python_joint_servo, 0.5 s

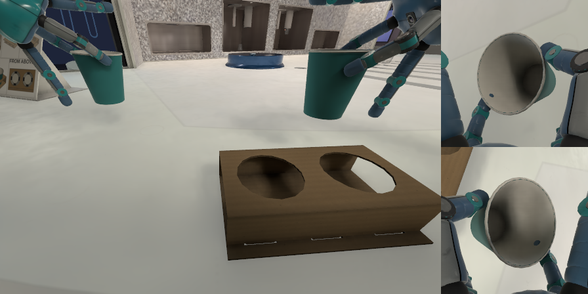R joints 51 72 -43 118 -72 51 -118, 432 -170 1100, 18 74 -65, 97 -23 1, 67, tips 0 -41 122, 90 0 114, 0 39 122, -93 0 112. L joints 47 71 -38 121 -114 53 -65, 518 234 1103, 63 -44 -64, -58 -81 -1, 69, tips 0 41 124, 93 0 112, 0 -42 124, -92 0 112. Torso joints 510. Base. Head 0 31. Camera 166 0 1126, 85 0 -52, 0 -100 0
right.servo_j([0.898, 1.261, -0.757, 2.068, -1.256, 0.894, -2.064])
right.gripper.move(0.067)
right.move_thumb(0.000, -0.041, 0.122)
right.move_index(0.090, 0.000, 0.114)
right.move_middle(0.000, 0.039, 0.122)
right.move_ring(-0.093, 0.000, 0.112)
left.servo_j([0.827, 1.243, -0.668, 2.104, -1.986, 0.922, -1.141])
left.gripper.move(0.069)
left.move_thumb(0.000, 0.041, 0.124)
left.move_index(0.093, 0.000, 0.112)
left.move_middle(0.000, -0.042, 0.124)
left.move_ring(-0.092, 0.000, 0.112)
torso.move(0.510)
base.move(0.000, 0.000, 0.000)
head.move(0.001, 0.549)

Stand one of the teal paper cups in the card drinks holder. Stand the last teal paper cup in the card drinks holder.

right.servo_j([0.660, 1.437, -0.575, 2.219, -0.939, 1.017, -2.472])
right.gripper.move(0.052)
right.move_thumb(0.000, -0.039, 0.122)
right.move_index(0.093, 0.000, 0.111)
right.move_middle(0.000, 0.037, 0.122)
left.servo_j([0.923, 1.117, -0.756, 2.260, -1.926, 0.949, -1.218])
left.gripper.move(0.066)
left.move_thumb(0.000, 0.040, 0.123)
left.move_index(0.095, 0.000, 0.110)
left.move_middle(0.000, -0.040, 0.123)
left.move_ring(-0.095, 0.000, 0.110)
base.move(0.000, 0.000, -0.001)
head.move(-0.001, 0.547)
